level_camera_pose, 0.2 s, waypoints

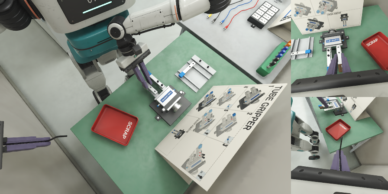R -328 562 39, 55 82 15, 25 0 -97, 4. L 24 626 292, 40 82 -41, -71 0 -70, 15. Base. Camera 703, 2 94 34, 100 -3 0
R418640260555582515525500403004 L506657323540582459429500430015 B500500500

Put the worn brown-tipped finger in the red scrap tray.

R418640260555582515525500403000 L504649320539582458427500432000
